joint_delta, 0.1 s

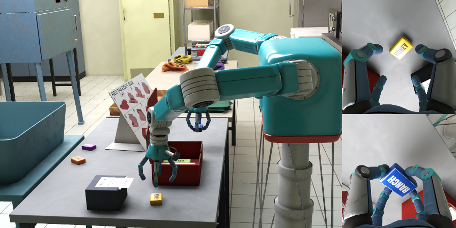R joints 82 69 -103 120 79 -59 -17, 382 -282 93, 4 0 -100, 3 100 0, 51, tips 0 -31 123, 24 0 123, 0 33 123, -24 0 123. L joints 84 55 -101 100 85 -58 -22, 473 242 86, 9 -1 -100, -7 100 -1, 78, tips 0 46 123, 45 0 123, 0 -45 123, -45 0 123. Torso joints 489. Base. Camera 198 1634 714, 15 -95 -28, -99 -14 -4

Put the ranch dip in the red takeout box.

R511422531486497470639485t500511497i484500493m500482495r517500493 L500501500501500500500501t500501500i500500500m500500500r499500500 B500500500
